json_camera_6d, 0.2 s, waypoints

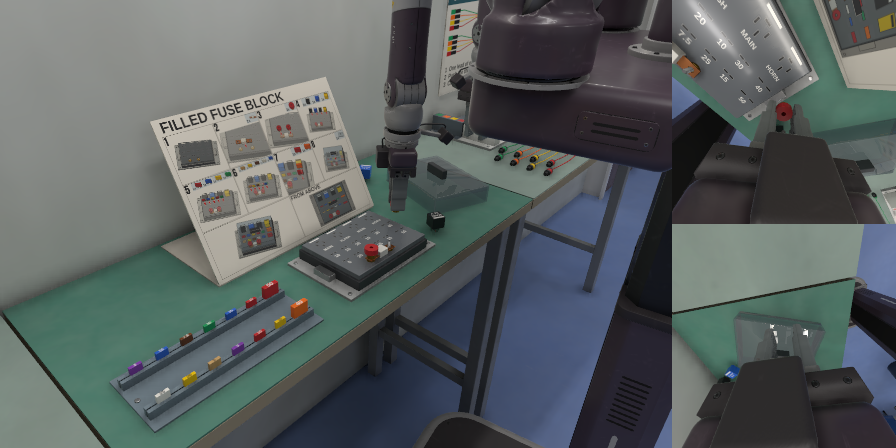R 329 -215 1244, -1 87 49, 73 34 -59, 26. L 122 -46 1065, -1 86 50, -3 -50 86, 23. Base. Camera 554, 1 -87 -49
{"right": {"position": [0.329, -0.215, 1.244], "rotation": [0.686, -0.349, 0.638, 0.727, 0.344, -0.594], "gripper": 0.026}, "left": {"position": [0.122, -0.046, 1.065], "rotation": [-0.999, 0.008, -0.034, -0.034, -0.502, 0.864], "gripper": 0.023}, "base": [0.000, 0.000, 0.000]}

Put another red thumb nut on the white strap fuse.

{"right": {"position": [0.329, -0.215, 1.244], "rotation": [0.686, -0.349, 0.638, 0.727, 0.344, -0.594], "gripper": 0.026}, "left": {"position": [0.119, -0.041, 1.049], "rotation": [-0.972, 0.106, -0.210, -0.235, -0.479, 0.846], "gripper": 0.013}, "base": [0.000, 0.000, 0.000]}
